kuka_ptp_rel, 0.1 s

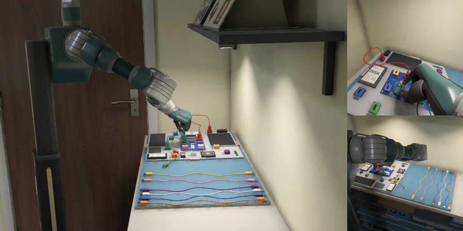R joints 57 41 -95 111 9 -67 124, 514 -36 87, 19 38 -91, 91 -41 2, 4, tips 15 34 125, 16 60 125, 7 45 63, -10 43 56, -22 42 51. Torso joints 856. Camera -209 -1780 593, 35 91 -23, 93 -37 -3

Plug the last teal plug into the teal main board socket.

GRIP(0.0)
